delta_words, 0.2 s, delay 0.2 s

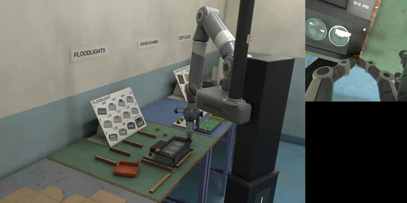R 250 719 1629, 1 100 0, 29 0 96, 1, tips 0 -13 175, 30 107 170, 0 11 177, -30 111 168. Base. Camera 830, 1 31 95, 100 -4 0

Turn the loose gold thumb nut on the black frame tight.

R left 4 down 3 away 3 cw 1 open 19t500489501i500517488m500508501r500514489
